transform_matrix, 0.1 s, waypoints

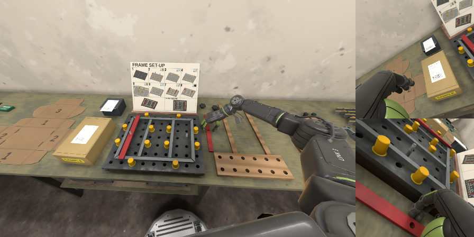R 520 -283 837, -2 3 -100, 23 97 3, 34, tips 15 23 124, 24 72 125, 6 72 125, -10 40 66, -21 39 59. L 303 431 1179, 0 0 -100, -100 0 0, 96, tips 15 12 123, 21 -106 124, 4 -106 125, -13 -107 122, -28 -104 102. Base. Head -10 45. Camera 102 -13 1391, 70 -12 -71, -18 -98 0
right matrix: -0.973 0.230 -0.018 0.520 0.229 0.973 0.032 -0.283 0.025 0.027 -0.999 0.837; gripper: 0.034; thumb: 0.015 0.023 0.124; index: 0.024 0.072 0.125; middle: 0.006 0.072 0.125; ring: -0.010 0.040 0.066; little: -0.021 0.039 0.059
left matrix: 0.001 -1.000 -0.001 0.303 -1.000 -0.001 0.000 0.431 0.000 0.001 -1.000 1.179; gripper: 0.096; thumb: 0.015 0.012 0.123; index: 0.021 -0.106 0.124; middle: 0.004 -0.106 0.125; ring: -0.013 -0.107 0.122; little: -0.028 -0.104 0.102
base: 0.000 0.000 0.000
head: -0.176 0.784

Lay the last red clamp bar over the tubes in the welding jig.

right matrix: -0.973 0.231 -0.020 0.519 0.230 0.973 0.027 -0.285 0.026 0.021 -0.999 0.836; index: 0.024 0.071 0.125
left matrix: 0.002 -1.000 -0.002 0.303 -1.000 -0.002 -0.001 0.430 0.001 0.002 -1.000 1.179
head: -0.175 0.784
